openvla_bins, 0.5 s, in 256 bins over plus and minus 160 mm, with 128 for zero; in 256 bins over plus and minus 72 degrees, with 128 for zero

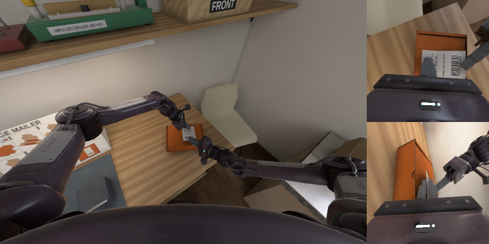R 40 102 693, -75 -33 57, -3 -85 -53, 5. L 31 33 756, 55 49 68, 7 78 -62, 0. Base. Head 0 52. Camera 706, 0 -62 -79

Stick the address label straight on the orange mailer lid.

144 138 109 128 128 128 56 128 128 129 128 128 128 1 128 128 128 128 128
